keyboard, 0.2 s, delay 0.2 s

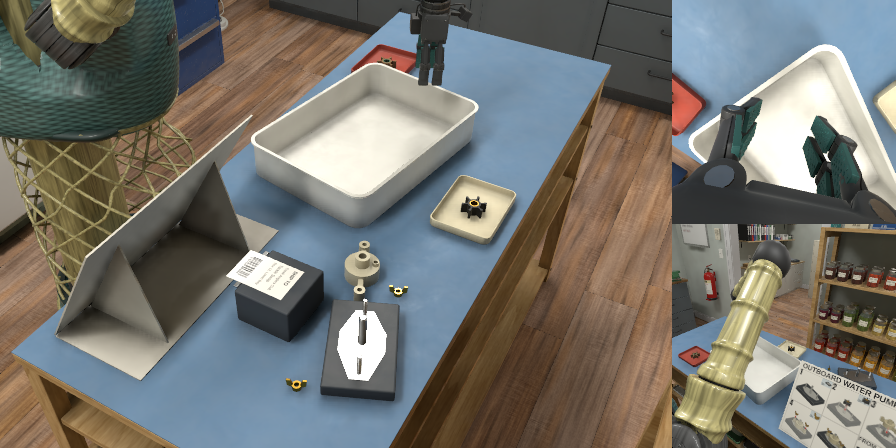R 212 829 1453, 0 100 0, 0 0 -100, 66. Base. Camera 989, 0 67 75, 100 0 0

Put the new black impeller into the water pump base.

> d13 r1 s52
